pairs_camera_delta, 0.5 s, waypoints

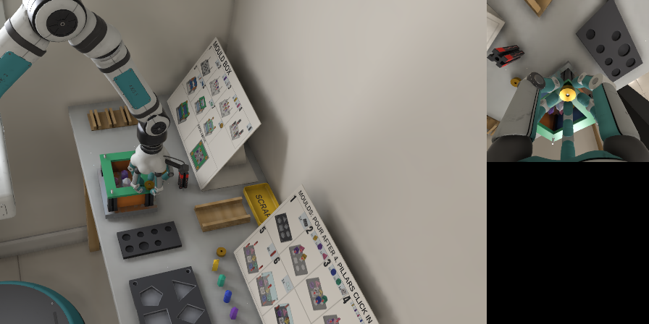R -265 62 1591, -16 68 72, -96 8 -28, 34, tips 0 -26 147, 24 -8 147, 15 20 146, -15 21 147, -24 -7 146. Base. Camera 1335, 15 -68 -72

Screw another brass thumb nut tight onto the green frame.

position x=+0 y=+0 z=-1 rotation rx=+0.2 ry=+1.6 rz=+1.4 grip=-14 thumb thumb_x=+0 thumb_y=+6 thumb_z=+0 index index_x=-9 index_y=+3 index_z=-1 middle middle_x=-4 middle_y=-6 middle_z=+0 ring ring_x=+4 ring_y=-7 ring_z=+0 little little_x=+6 little_y=+1 little_z=+0 | base forward=+0 left=+0 turn_left=+0.0
